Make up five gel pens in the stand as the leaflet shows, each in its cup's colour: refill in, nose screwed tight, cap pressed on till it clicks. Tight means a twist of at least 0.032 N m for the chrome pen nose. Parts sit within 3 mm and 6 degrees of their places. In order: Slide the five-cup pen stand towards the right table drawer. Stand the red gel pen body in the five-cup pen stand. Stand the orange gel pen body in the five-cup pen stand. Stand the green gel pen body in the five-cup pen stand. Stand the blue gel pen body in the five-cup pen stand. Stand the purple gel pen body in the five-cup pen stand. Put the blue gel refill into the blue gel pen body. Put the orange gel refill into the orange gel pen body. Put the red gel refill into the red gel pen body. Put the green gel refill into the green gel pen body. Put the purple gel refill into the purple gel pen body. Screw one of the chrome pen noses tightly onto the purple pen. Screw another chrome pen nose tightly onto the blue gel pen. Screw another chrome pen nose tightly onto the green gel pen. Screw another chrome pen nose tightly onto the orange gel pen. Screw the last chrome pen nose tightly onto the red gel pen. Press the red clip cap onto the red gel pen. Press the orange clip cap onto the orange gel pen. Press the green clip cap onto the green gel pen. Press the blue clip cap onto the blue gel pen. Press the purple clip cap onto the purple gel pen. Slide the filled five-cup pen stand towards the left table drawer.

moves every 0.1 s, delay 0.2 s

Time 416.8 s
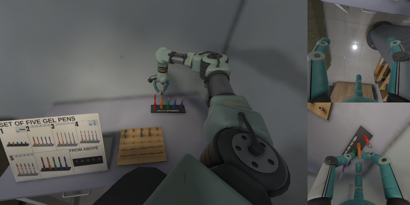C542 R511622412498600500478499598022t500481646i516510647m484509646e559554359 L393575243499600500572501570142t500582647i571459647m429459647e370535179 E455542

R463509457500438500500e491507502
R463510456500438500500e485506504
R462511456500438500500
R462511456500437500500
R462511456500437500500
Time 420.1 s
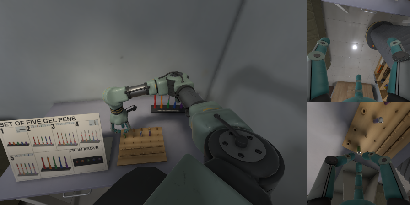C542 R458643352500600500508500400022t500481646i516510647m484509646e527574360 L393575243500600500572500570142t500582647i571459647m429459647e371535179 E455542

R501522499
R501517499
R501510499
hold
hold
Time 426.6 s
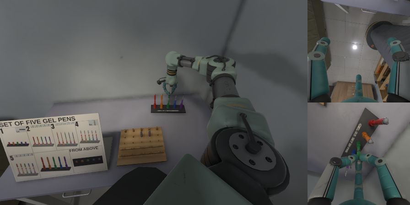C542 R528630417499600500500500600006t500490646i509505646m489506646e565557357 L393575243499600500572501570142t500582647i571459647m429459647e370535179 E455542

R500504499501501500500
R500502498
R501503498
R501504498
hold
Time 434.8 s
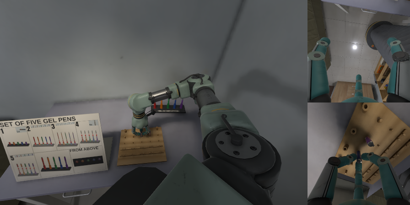C542 R482652354500600500509500400012t500487647i513507646m488507647e550575359 L393575243500600500572501570142t500582647i571459647m429459647e370535179 E455542

Rt500503498i496498498m505497497
Rt500508495i489494493m512493492
Rt500513492i483490488m518490487
Rt500514492i482489488m519489487
Rm518490488
Rm518491488
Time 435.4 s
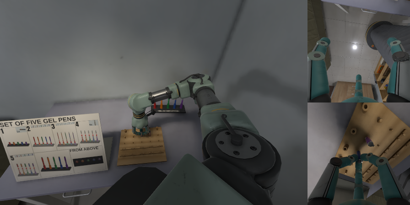C542 R482652354500600500509500400006t500490646i511506646m491505646e550575359 L393575243500600500572501570142t500582647i571459647m429459647e370535179 E455542

hold
hold
R501494499
R501485499
R502474501501504500500
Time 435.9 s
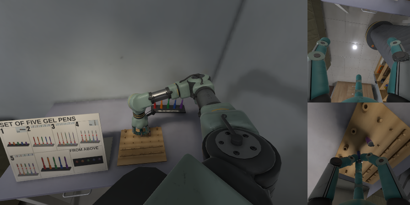C542 R482652354500600500509500400006t500490646i511506646m491505646e550575359 L393575243500600500572501570142t500582647i571459647m429459647e370535179 E455542

R503466504501512500500
R508466511500525500500
R515471519500540500500
R523476528500552500500
R529479533500558500500
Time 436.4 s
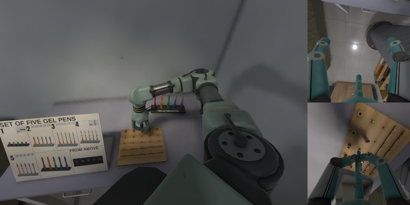C542 R485641358500600500485500401006t500490646i511506646m491505646e554568360 L393575243500600500572500570142t500582647i571459647m429459647e370535179 E455542

R533480536500561500500
R535480538500561500500
R537480539500561500500
R538480540500561500500i482491489
R539479540500561500500
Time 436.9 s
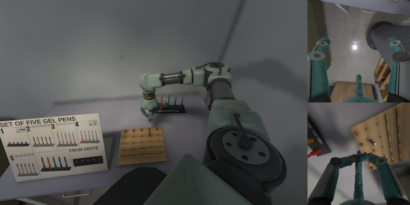C542 R498633373500600500415500448006t500490646i511506646m491505646e566561357 L393575243500600500572501570142t500582647i571459647m429459647e370535179 E455542

R540479541500561500500
R541479542501561500500
R542479543501561500500
R543479544501561500500
R544478544500560500500
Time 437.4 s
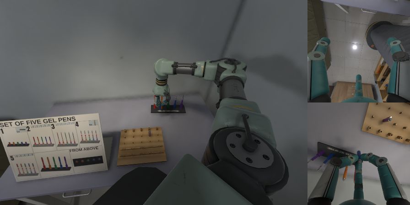C542 R515625391500600500406500534006t500490646i511506646m491505646e575557354 L393575243500600500572501570142t500582647i571459647m429459647e370535179 E455542

R544478544500560500500
R544478544501561500500
R542481542501558500500e492491504 Le500500501
R539485538501552500500i481490488m518492489
R530495528501539500500
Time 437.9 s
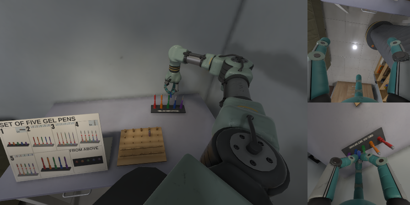C542 R535616411500600500473500596006t500490646i511506646m491505646e576554353 L393575243499600500572501570142t500582647i571459647m429459647e370535179 E455542

R518507516501523499500
R508513506
R502510501
hold
R500500498500500500500
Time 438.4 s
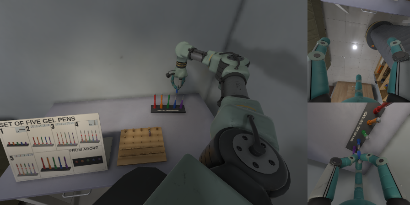C542 R541618417500600500501500600006t500490646i511506646m491505646e573554354 L393575243499600500572501570142t500582647i571459647m429459647e370534179 E455542

R500498498
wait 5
R499498498
R499497497
hold
hold
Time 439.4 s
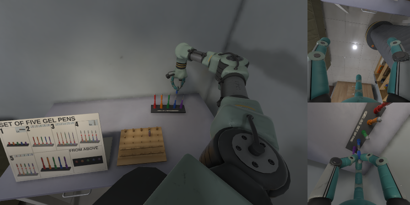C542 R541618417500600500501500600006t500490646i511506646m491505646e573554354 L393575243499600500572501570142t500582647i571459647m429459647e370534179 E455542

hold
R500505498501500502500
R501511498
R502517497501501502500
R501519498
R500520498
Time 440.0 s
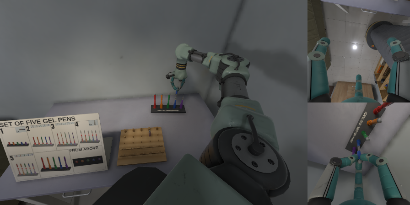C542 R541621417499600501501499600006t500490646i511506646m491505646e574555354 L393575243499600500572501570142t500582647i571459647m429459647e370534179 E455542

R500520499
R500518499
R500516498
R500512498
R500507498
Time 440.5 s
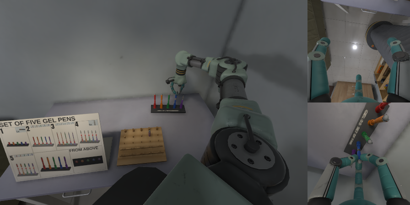C542 R541630417498600501502499600006t500490646i511506646m491505646e573558354 L393575243499600500572501570142t500582647i571459647m429459647e370534179 E455542

R500504499
R500503499
R500503498
R500504498
hold
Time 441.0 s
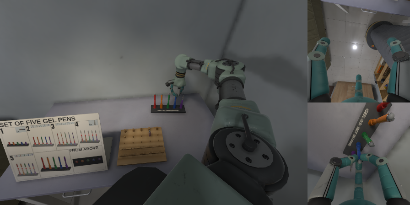C542 R541633417498600501501499600006t500490646i511506646m491505646e573559355 L393575243499600500572501570142t500582647i571459647m429459647e370534179 E455542

hold
hold
R501502499
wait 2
R500499499500500500500
hold
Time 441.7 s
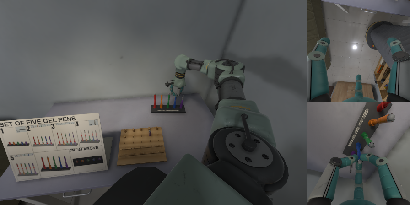C542 R540633417498600501501499600006t500490646i511506646m491505646e573559355 L393575243500600500572500570142t500582647i571459647m429459647e370534180 E455542

hold
hold
R500498499t501512494i481491488m518493489
hold
hold
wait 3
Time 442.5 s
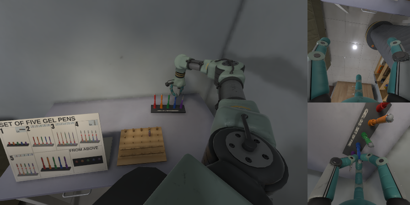C542 R540633417498600501501499600006t500490646i511506646m491506646e573559354 L393575243499600500572501570142t500582647i571459647m429459647e370534179 E455542

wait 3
Rt501507496i488494493m511495494
Rt500501499i498499499m502499499
Rt500499500i501501500m499501500
Rt500498500i502501500m498501500
Rt500497500i503502500m497502500
Rt500494500i504502500m495503500
Rt500494500i504502500m495503500
Ri501501500
